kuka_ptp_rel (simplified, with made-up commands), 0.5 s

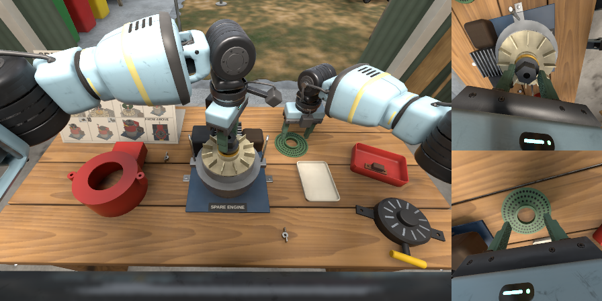R joints 104 25 -91 56 -95 80 -148, 638 -238 50, -1 -1 -100, -1 -100 1, 68. L joints 115 11 -86 87 90 -94 -38, 492 -5 193, 0 0 -100, -91 42 0, 47. Torso joints 424. Base. Head 0 52. Camera 180 0 545, 62 0 -79, 0 -100 0

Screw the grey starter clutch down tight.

R: PTP_REL {A1 -0.08, A2 -0.08, A3 -0.02, A4 -0.15, A5 0.01, A6 -0.04, A7 -0.06}
L: PTP_REL {A1 -0.39, A2 0.14, A3 0.41, A4 -0.01, A5 -0.28, A6 -0.10, A7 61.09}
